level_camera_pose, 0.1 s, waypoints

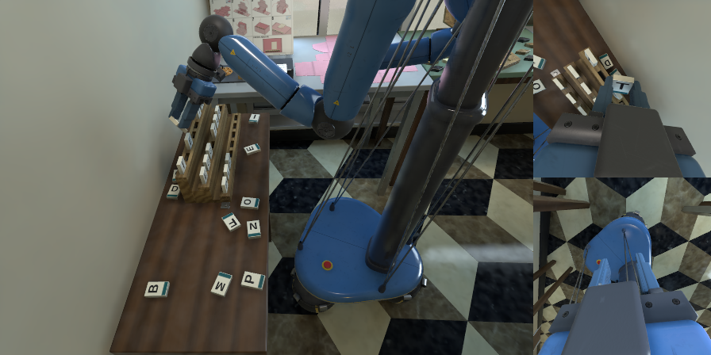R 259 685 946, -7 100 2, 80 4 59, 44. L -243 428 610, -53 80 -27, -68 -22 70, 31. Base. Camera 1489, -4 73 68, 100 5 0
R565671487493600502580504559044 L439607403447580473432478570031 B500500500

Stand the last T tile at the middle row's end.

R565671487493600503581504559044 L440605425433571478454484587016
